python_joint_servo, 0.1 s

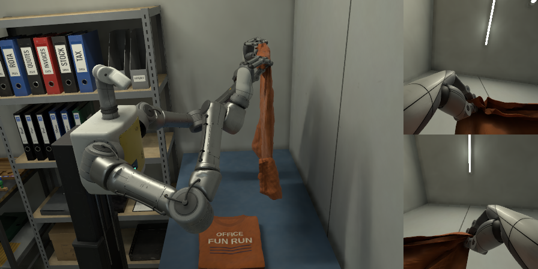R joints 70 44 -33 120 144 39 -78, 638 15 839, 72 65 26, -19 -18 97, 0, tips 17 41 135, 25 54 136, 6 53 136, -11 52 132. L joints 35 56 5 98 32 23 48, 638 438 839, 71 -60 38, 29 -24 -93, 0, tips 17 -42 134, 27 -53 135, 7 -53 136, -11 -52 132. Torso joints 862. Base. Camera 605 -1127 1077, -16 90 -40, 99 14 -7
right.servo_j([1.229, 0.761, -0.580, 2.087, 2.510, 0.673, -1.355])
right.gripper.move(0.000)
right.move_thumb(0.017, 0.041, 0.135)
right.move_index(0.025, 0.054, 0.136)
right.move_middle(0.006, 0.053, 0.136)
right.move_ring(-0.011, 0.052, 0.132)
left.servo_j([0.618, 0.973, 0.085, 1.708, 0.565, 0.394, 0.845])
left.gripper.move(0.000)
left.move_thumb(0.017, -0.042, 0.134)
left.move_index(0.027, -0.053, 0.135)
left.move_middle(0.007, -0.053, 0.136)
left.move_ring(-0.011, -0.052, 0.132)
torso.move(0.862)
base.move(0.000, 0.000, 0.000)

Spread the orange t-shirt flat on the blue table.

right.move_thumb(0.023, 0.084, 0.112)
right.move_index(0.018, 0.030, 0.124)
right.move_middle(0.005, 0.039, 0.129)
left.move_thumb(0.023, -0.082, 0.112)
left.move_index(0.018, -0.030, 0.123)
left.move_middle(0.005, -0.040, 0.128)
